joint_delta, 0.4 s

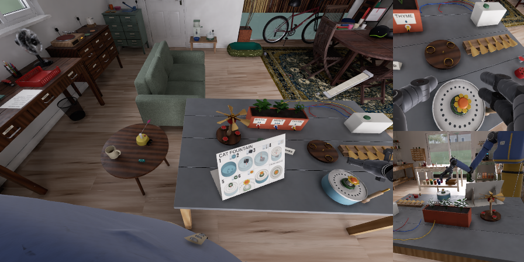R joints 16 31 4 105 -62 -60 152, 864 -460 1039, 70 -6 -71, 7 -99 15, 70, tips 0 -47 177, 15 46 178, -15 46 178. Torso joints 900. Base. Camera 123 33 1714, 56 35 -75, 52 -86 -1

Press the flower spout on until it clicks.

done
